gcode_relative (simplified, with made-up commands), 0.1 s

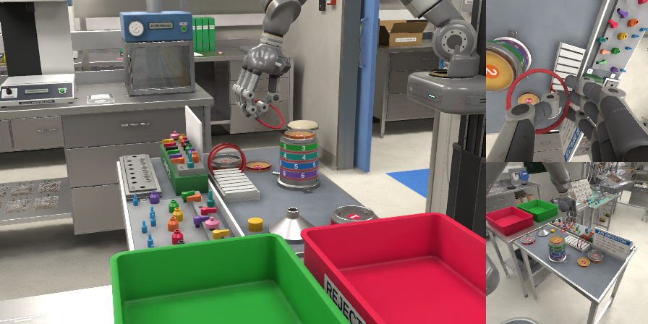R 680 77 231, 27 -1 -96, 92 29 25, 0, tips 0 -12 175, 30 5 176, 0 12 179, -30 5 176. Base. Camera 962 1497 539, -17 -94 -30, -98 18 -1

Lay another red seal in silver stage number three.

G91 G1 X-9.5 Y0.9 Z2.7 A3.0 B1.7 C2.5 S0.0
